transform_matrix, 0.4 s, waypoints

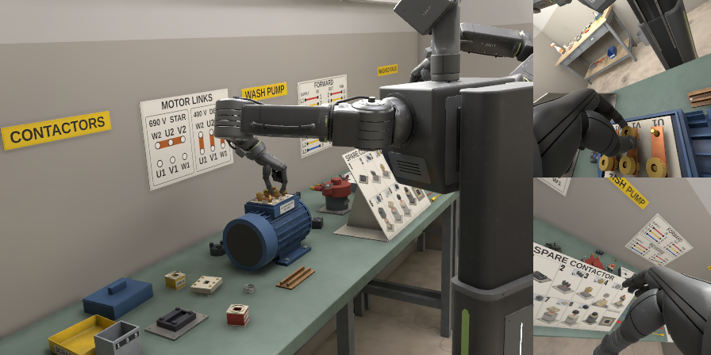R 383 -264 432, 0 0 -100, 100 0 0, 81, tips 13 -10 103, 18 89 104, 3 90 105, -11 90 102, -24 88 86. L 478 218 201, 1 0 -100, 55 84 0, 7, tips 14 -26 105, 13 -54 105, 6 -38 53, -8 -35 47, -18 -35 43. Base. Camera -809 971 599, 85 -48 -23, -50 -86 -7
right matrix: 0.000 1.000 -0.002 0.383 1.000 0.000 -0.001 -0.264 -0.001 -0.002 -1.000 0.432; gripper: 0.081; thumb: 0.013 -0.010 0.103; index: 0.018 0.089 0.104; middle: 0.003 0.090 0.105; ring: -0.011 0.090 0.102; little: -0.024 0.088 0.086
left matrix: -0.836 0.549 0.007 0.478 0.549 0.836 -0.003 0.218 -0.008 0.001 -1.000 0.201; gripper: 0.007; thumb: 0.014 -0.026 0.105; index: 0.013 -0.054 0.105; middle: 0.006 -0.038 0.053; ring: -0.008 -0.035 0.047; little: -0.018 -0.035 0.043
base: 0.000 0.000 0.000

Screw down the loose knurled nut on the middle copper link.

right matrix: 0.000 1.000 -0.002 0.383 1.000 0.000 -0.002 -0.264 -0.002 -0.002 -1.000 0.432
left matrix: -0.952 -0.306 0.005 0.478 -0.306 0.952 0.002 0.220 -0.006 0.000 -1.000 0.201; gripper: 0.012; thumb: 0.014 -0.023 0.105; index: 0.013 -0.057 0.105; ring: -0.009 -0.034 0.047
